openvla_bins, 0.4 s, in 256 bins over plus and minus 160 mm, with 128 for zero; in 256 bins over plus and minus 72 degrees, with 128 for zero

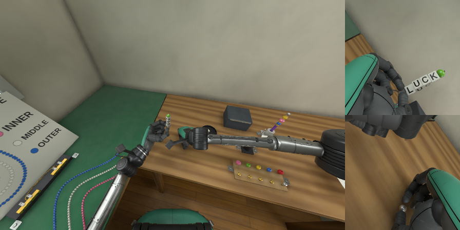R 50 142 590, -1 69 72, -26 -70 67, 6, tips 17 31 106, 18 62 108, 6 44 74, -10 40 66, -21 39 59. L -12 50 491, 95 -32 4, 26 69 -67, 0, tips 18 -37 106, 19 -56 108, 7 -44 67, -10 -42 60, -22 -41 54. Base. Head 0 38. Camera 1281, 0 -69 -72

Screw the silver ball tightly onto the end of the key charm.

128 128 128 128 128 128 1 128 131 128 129 124 128 128 128 128 128 128 128 128 128 128 128 128 128 128 128 128 0 128 128 128 128 128 128 128 128 128 128 128 128 128 128 128 128 128 128 128 128
